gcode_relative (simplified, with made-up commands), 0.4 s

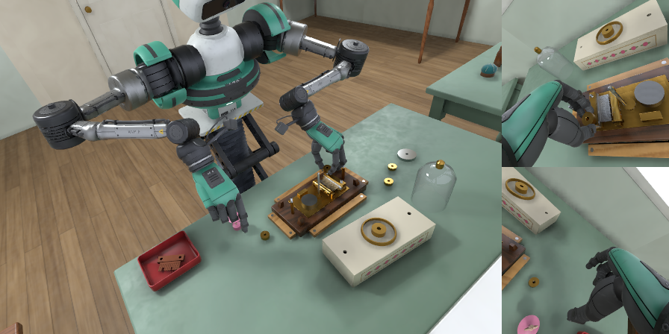R 517 -270 149, 0 0 -100, 100 0 0, 54, tips 15 0 125, 15 94 125, 6 43 74, -10 40 66, -22 39 60. L 492 56 75, 0 0 -100, -94 -35 0, 16, tips 15 -30 124, 24 -60 126, 6 -62 125, -10 -43 56, -22 -42 51. Base. Camera 966 -426 674, -68 35 -64, 56 81 -16

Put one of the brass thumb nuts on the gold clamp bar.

T1 G91 G1 X0.0 Y0.0 Z0.0 A0.0 B0.0 C0.0 S54.3
T2 G91 G1 X-0.5 Y-0.5 Z-6.4 A0.0 B0.0 C0.0 S1.0
